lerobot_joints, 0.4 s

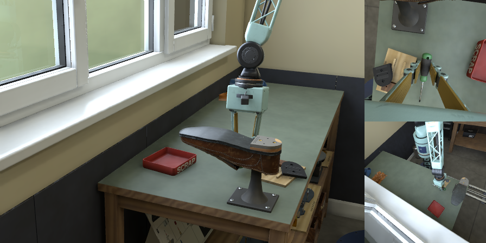R joints -28 52 111 34 14 101, 671 394 831, 1 16 -99, 96 -27 -3, 32. Torso joints 213. Base. Camera 692 1876 1429, 12 -94 -31, -99 -13 2
{"j1.pos": -28.1, "j2.pos": 52.4, "j3.pos": 110.7, "j4.pos": 33.7, "j5.pos": 14.2, "j6.pos": 101.2, "grip.pos": 18, "t1.pos": 212.8, "forward.pos": 0.0, "left.pos": 0.0, "turn_left.pos": 0.0}

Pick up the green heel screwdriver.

{"j1.pos": -24.2, "j2.pos": 50.7, "j3.pos": 114.3, "j4.pos": 66.8, "j5.pos": 16.9, "j6.pos": 64.5, "grip.pos": 0, "t1.pos": 212.8, "forward.pos": 0.0, "left.pos": 0.1, "turn_left.pos": 0.0}
